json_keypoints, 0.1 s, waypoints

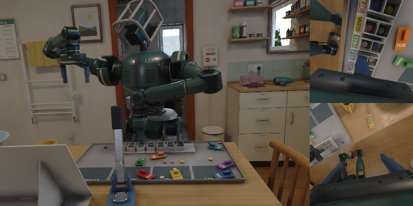R 351 -224 1111, 0 0 -100, 0 -100 0, 110. L 372 91 831, 0 0 -100, 97 23 0, 0. Base. Camera 1239 435 1191, -94 -30 -19, -29 95 -5
{"right": {"points": [351.0, -223.7, 1231.5, 351.1, -158.7, 1111.5, 351.2, -288.7, 1111.5]}, "left": {"points": [372.1, 90.6, 951.3, 382.1, 92.8, 831.4, 362.6, 88.2, 831.3]}, "base": [0.0, 0.0, 0.000]}

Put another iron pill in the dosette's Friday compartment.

{"right": {"points": [351.4, -223.7, 1231.4, 351.4, -158.7, 1111.4, 351.4, -288.7, 1111.4]}, "left": {"points": [375.9, 91.7, 949.3, 386.0, 93.9, 829.4, 366.3, 89.4, 829.3]}, "base": [0.3, -0.3, 0.000]}
